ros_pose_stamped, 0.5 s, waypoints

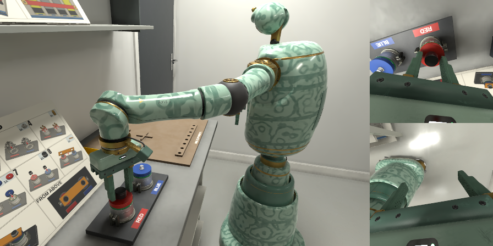R 286 -295 767, 0 0 -100, 28 -96 0, 110. L 272 778 945, 0 0 -100, 25 97 0, 39. Base. Camera -87 1119 1331, 43 -81 -39, -88 -48 3
right_pose: {position: {x: 0.2858, y: -0.2947, z: 0.7674}, orientation: {x: 0.990, y: 0.139, z: 0.000, w: 0.002}}
right_gripper: {position: 0.1100}
left_pose: {position: {x: 0.2717, y: 0.7783, z: 0.9446}, orientation: {x: -0.124, y: -0.992, z: -0.001, w: 0.003}}
left_gripper: {position: 0.0386}
base: {forward: 0.0000, left: 0.0000, turn_left: 0.000}

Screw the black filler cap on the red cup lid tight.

right_pose: {position: {x: 0.2859, y: -0.2949, z: 0.7674}, orientation: {x: 0.990, y: 0.139, z: 0.000, w: 0.002}}
left_pose: {position: {x: 0.2712, y: 0.7779, z: 0.9444}, orientation: {x: -0.146, y: -0.989, z: 0.000, w: 0.003}}
left_gripper: {position: 0.0000}
